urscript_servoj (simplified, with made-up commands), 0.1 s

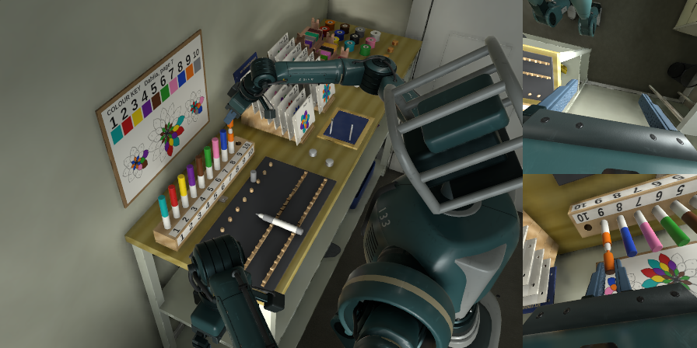R joints 95 43 -90 79 -105 69 -141, 647 -266 177, 50 0 -86, 0 100 0, 17. L joints 9 111 14 127 120 -95 39, 295 343 259, 0 0 -100, 0 100 0, 110. Torso joints 346. Base. Camera 61 661 1022, 33 -63 -70, -88 -47 0
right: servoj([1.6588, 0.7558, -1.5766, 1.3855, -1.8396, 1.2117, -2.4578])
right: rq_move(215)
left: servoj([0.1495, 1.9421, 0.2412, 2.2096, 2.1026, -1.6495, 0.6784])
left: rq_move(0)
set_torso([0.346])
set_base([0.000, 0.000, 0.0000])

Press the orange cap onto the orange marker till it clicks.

right: servoj([1.6029, 0.7578, -1.5769, 1.3949, -1.8817, 1.1694, -2.4360])
right: rq_move(255)
left: servoj([0.1492, 1.9195, 0.2160, 2.2313, 2.0703, -1.6352, 0.6896])
set_torso([0.357])
